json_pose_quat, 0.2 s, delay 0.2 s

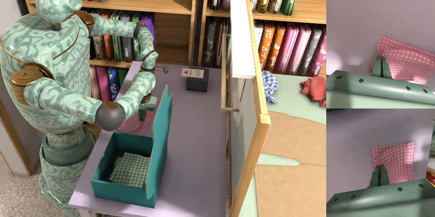R 427 -33 53, -8 1 -100, -100 -1 8, 3. L 409 157 52, -7 -1 -100, 0 -100 1, 3. Base. Camera 669 -945 944, -12 74 -66, 99 16 0
{"right": {"position": [0.427, -0.033, 0.053], "rotation": [0.026, 0.710, -0.702, -0.033], "gripper": 0.003}, "left": {"position": [0.409, 0.157, 0.052], "rotation": [0.003, 0.999, 0.001, -0.033], "gripper": 0.003}, "base": [0.000, 0.000, 0.000]}

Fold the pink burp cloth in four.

{"right": {"position": [0.423, -0.034, 0.059], "rotation": [0.032, 0.710, -0.702, -0.037], "gripper": 0.006}, "left": {"position": [0.406, 0.157, 0.057], "rotation": [0.000, 0.999, 0.001, -0.037], "gripper": 0.000}}
